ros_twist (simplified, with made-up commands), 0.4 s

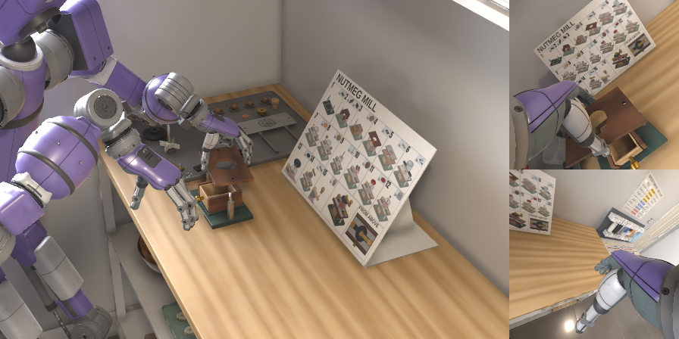R 457 -155 265, 0 0 -100, 100 0 0, 96, tips 15 -12 123, 21 106 124, 4 106 125, -13 107 122. L 403 260 115, 3 0 -100, -79 -61 -2, 87, tips 15 4 124, 23 -98 126, 6 -98 125, -10 -43 56. Base. Camera 1050 -1220 1120, -31 79 -54, 93 36 0

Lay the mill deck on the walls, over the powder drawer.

right_twist: {linear: {x: 0.000, y: 0.000, z: 0.000}, angular: {x: 0.00, y: 0.00, z: 0.00}}
right_gripper: {position: 0.096}
right_thumb: {thumb_x: 0.000, thumb_y: 0.000, thumb_z: 0.000}
right_index: {index_x: 0.000, index_y: 0.000, index_z: 0.000}
right_middle: {middle_x: 0.000, middle_y: 0.000, middle_z: 0.000}
right_ring: {ring_x: 0.000, ring_y: 0.000, ring_z: 0.000}
left_twist: {linear: {x: -0.016, y: -0.053, z: -0.017}, angular: {x: 0.01, y: 0.02, z: 0.24}}
left_gripper: {position: 0.072}
left_thumb: {thumb_x: 0.000, thumb_y: 0.000, thumb_z: 0.000}
left_index: {index_x: 0.000, index_y: 0.000, index_z: 0.000}
left_middle: {middle_x: 0.000, middle_y: 0.000, middle_z: 0.000}
left_ring: {ring_x: 0.000, ring_y: 0.000, ring_z: 0.000}
cmd_vel: {linear: {x: 0.000, y: 0.000}, angular: {z: 0.000}}
